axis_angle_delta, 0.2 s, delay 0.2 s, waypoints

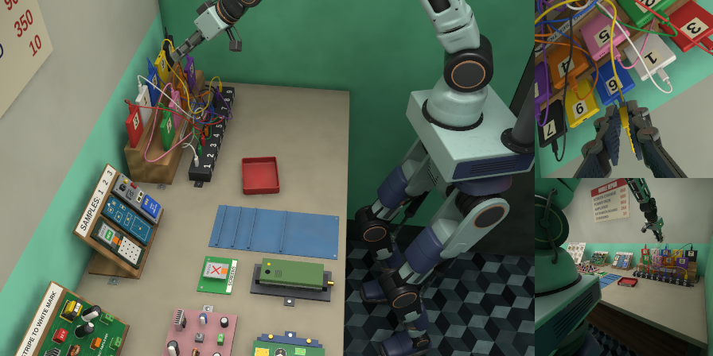R 686 -287 294, 67 -27 -70, 55 81 22, 11. Base. Camera 676 949 1044, -13 -69 -71, -98 18 0

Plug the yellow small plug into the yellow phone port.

position: 2.1 -9.4 -1.0; rotation: -0.69 -0.37 0.62 17.9; gripper: 0.0
base: 0.1 0.1 0.0
